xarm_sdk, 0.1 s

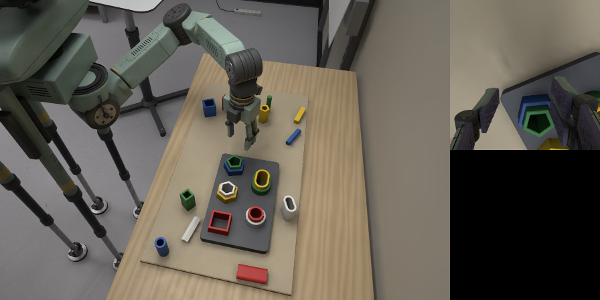R 664 -13 110, 1 -1 -100, 90 -44 1, 55. Base. Camera 724 -618 820, -10 61 -79, 98 17 0
arm.set_servo_cartesian([664.3, -12.6, 109.8, 179.2, 0.1, 64.0])
arm.set_gripper_position(391)
base.move(0.0, 0.0, 0.0)

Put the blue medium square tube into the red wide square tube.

arm.set_servo_cartesian([632.9, 27.6, 107.8, 179.9, 0.1, 53.0])
